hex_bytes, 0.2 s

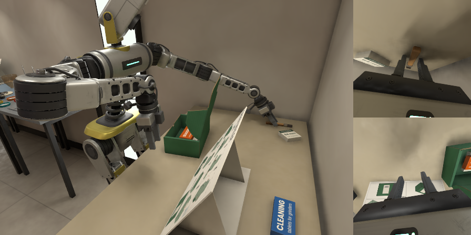R -94 385 609, 8 100 -2, 23 0 97, 45. L 517 531 992, 57 79 -24, 40 0 92, 30. Base. Camera 548, -2 43 90, 100 4 0

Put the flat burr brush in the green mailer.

8008008008008008009687FC8007FE800800800BD1800800800
